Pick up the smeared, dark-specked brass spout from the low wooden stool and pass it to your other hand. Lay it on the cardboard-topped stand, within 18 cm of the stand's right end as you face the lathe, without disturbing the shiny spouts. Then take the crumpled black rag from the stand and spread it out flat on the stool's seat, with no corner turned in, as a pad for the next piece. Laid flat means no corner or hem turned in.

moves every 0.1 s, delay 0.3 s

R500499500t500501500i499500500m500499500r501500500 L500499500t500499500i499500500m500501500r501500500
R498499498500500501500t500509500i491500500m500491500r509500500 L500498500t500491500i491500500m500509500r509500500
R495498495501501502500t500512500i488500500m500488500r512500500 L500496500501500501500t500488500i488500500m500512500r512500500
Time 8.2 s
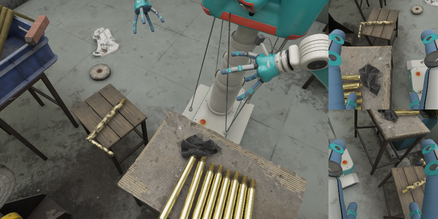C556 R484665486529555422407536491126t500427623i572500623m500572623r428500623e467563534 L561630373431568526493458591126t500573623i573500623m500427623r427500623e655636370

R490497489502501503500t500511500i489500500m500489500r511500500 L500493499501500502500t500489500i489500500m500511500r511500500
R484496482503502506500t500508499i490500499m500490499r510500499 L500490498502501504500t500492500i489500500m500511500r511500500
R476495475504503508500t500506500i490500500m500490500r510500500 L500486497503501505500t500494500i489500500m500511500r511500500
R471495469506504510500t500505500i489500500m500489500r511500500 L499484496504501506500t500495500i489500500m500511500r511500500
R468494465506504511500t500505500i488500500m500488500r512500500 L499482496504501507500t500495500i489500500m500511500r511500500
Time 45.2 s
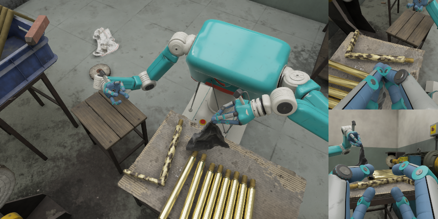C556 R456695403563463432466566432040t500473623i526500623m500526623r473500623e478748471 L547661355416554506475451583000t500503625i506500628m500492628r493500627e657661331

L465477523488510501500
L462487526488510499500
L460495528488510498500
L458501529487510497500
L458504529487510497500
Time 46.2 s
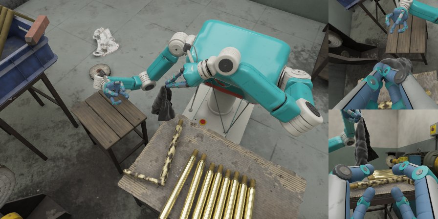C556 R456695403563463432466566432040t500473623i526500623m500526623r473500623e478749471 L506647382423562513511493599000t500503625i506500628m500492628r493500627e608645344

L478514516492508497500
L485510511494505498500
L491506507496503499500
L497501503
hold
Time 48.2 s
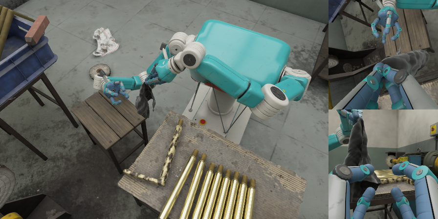C556 R456695403563463432466566432040t500473623i526500623m500526623r473500623e478749471 L489658394430571513530513594000t500503625i506500628m500492628r493500627e588646359

hold
hold
hold
hold
hold
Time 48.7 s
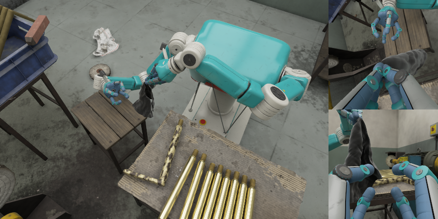C556 R456695403563463432466566432040t500473623i526500623m500526623r473500623e478749471 L489658394430571513530513594000t500503625i506500628m500492628r493500627e588646359

hold
hold
hold
hold
hold
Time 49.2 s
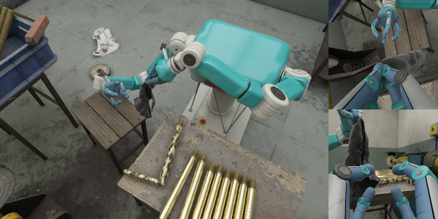C556 R456695403563463432466566432040t500473623i526500623m500526623r473500623e478749471 L489658394430571513530513594000t500503625i506500628m500492628r493500627e588646359

hold
hold
hold
hold
hold
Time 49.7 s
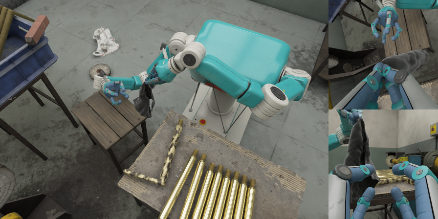C556 R456695403563463432466566432040t500473623i526500623m500526623r473500623e478749471 L489658394430571513530513594000t500503625i506500628m500492628r493500627e588646359

hold
hold
hold
hold
hold
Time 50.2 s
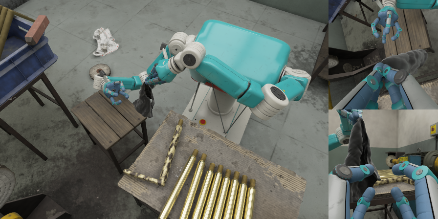C556 R456695403563463432466566432040t500473623i526500623m500526623r473500623e478749471 L489658394430571513530513594000t500503625i506500628m500492628r493500627e588646359

hold
hold
hold
hold
hold
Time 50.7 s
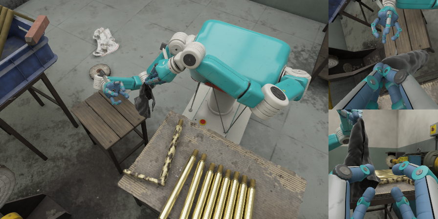C556 R456695403563463432466566432040t500473623i526500623m500526623r473500623e478749471 L489658394430571513530513594000t500503625i506500628m500492628r493500627e588646359

hold
hold
hold
hold
hold
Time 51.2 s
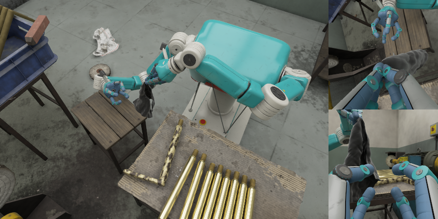C556 R456695403563463432466566432040t500473623i526500623m500526623r473500623e478749471 L489658394430571513530513594000t500503625i506500628m500492628r493500627e588646359

R503499499498499502500
R505500496496499504500
R509503493493499507500
R512504491491498510500
R514504490489498512500
R514504490489498512500
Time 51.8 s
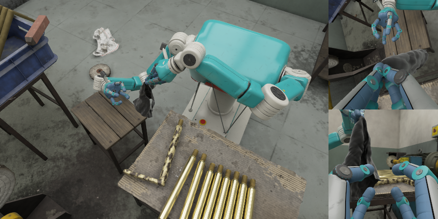C556 R457695402565463434465563430040t500473623i526500623m500526623r473500623e478749470 L489658394430571513530513594000t500503625i506500628m500492628r493500627e588646359

R514503490491498510500
R513501491493498507500
R513498492496499504500
R512495493
R512493493
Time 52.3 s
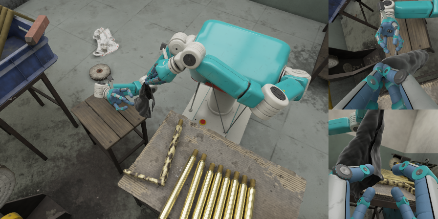C556 R464698397574465443457541419040t500473623i526500623m500526623r473500623e480749462 L489658394430571513530513594000t500503625i506500628m500492628r493500627e588646359

R511494493
R509495495
R505496498
R502498499
R501499500
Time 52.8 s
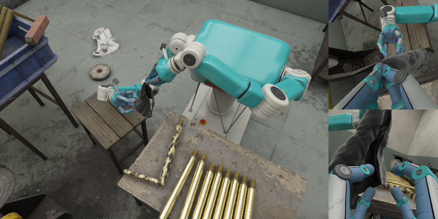C556 R471697392576466445457536417040t500473623i526500623m500526623r473500623e482749459 L489658394430571513530513594000t500503625i506500628m500492628r493500627e588646359

hold
hold
hold
hold
hold
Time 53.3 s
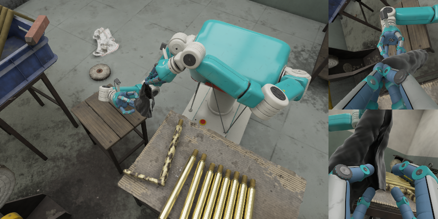C556 R472696392576466445457536417040t500473623i526500623m500526623r473500623e483750458 L489658394430571513530513594000t500503625i506500628m500492628r493500627e588646359

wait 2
Rt500504500i495500500m500495500r505500500
hold
Rt500504500i494500500m500495500r505500500
Rt500504500i494500500m500495500r505500500
Rt500504500i494500500m500495500r505500500
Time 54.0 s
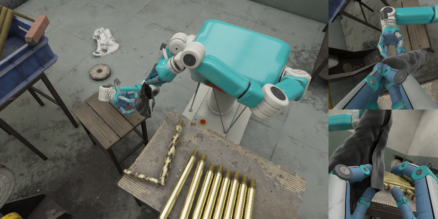C556 R472696392576466445457536417038t500474623i526500623m500526623r474500623e483750459 L489658394430571513530513594000t500503625i506500628m500492628r493500627e588646359

Rt500504500i494500500m500495500r505500500
Rt500504500i494500500m500495500r505500500
Rt500504500i494500500m500495500r505500500
Rt500504500i494500499m500495500r505500500
Rt500504500i494500499m500494500r505500500
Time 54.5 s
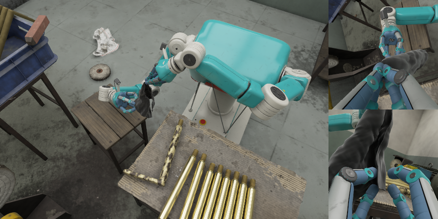C556 R472696392576466445457536417024t500481623i517500624m500518623r481500623e483750459 L489658394430571513530513594000t500503625i506500628m500492628r493500627e588646359

Rt500504500i494500500m500494500r505500500
Rt500505500i495500500m500494500r506500500
Rt500505500i495500500m500494500r506500500
Rt500505500i493500501m500493499r506500499
Rt500506500i492500501m500491501r508500500
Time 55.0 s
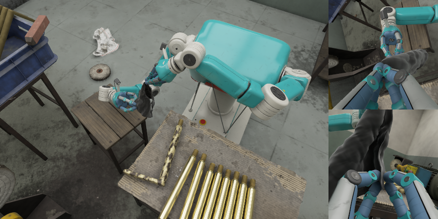C556 R472696392576466445457536417012t500486623i510500623m500512624r487500623e483750459 L489658394430571513530513594000t500503625i506500628m500492628r493500627e588646359

Rt500507499i491500499m500490500r509500501
Rt500508499m500490498r511500500
Rt500508496i486500494m500485494r516500494
Rt500521486i465500478m500464478r535500478
Rt500531474i450500457m500450456r549500457
